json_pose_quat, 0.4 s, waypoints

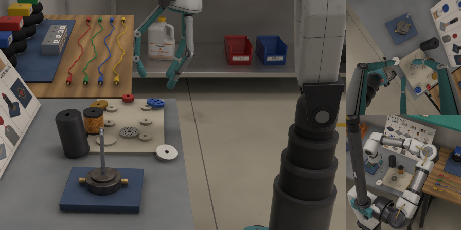R 366 181 194, 22 7 -97, 61 -79 8, 60, tips 0 -35 199, 32 18 199, -32 18 199. Base. Camera 249 1170 606, 8 -89 -45, -99 -10 2
{"arm": {"position": [0.366, 0.181, 0.194], "rotation": [0.003, 0.938, 0.326, 0.118], "gripper": 0.060, "thumb": [0.000, -0.035, 0.199], "index": [0.032, 0.018, 0.199], "middle": [-0.032, 0.018, 0.199]}, "base": [0.000, 0.000, 0.000]}

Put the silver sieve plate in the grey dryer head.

{"arm": {"position": [0.450, 0.103, 0.070], "rotation": [0.001, 0.892, 0.453, 0.002], "thumb": [0.000, -0.036, 0.200], "index": [0.032, 0.018, 0.200], "middle": [-0.031, 0.018, 0.200]}}
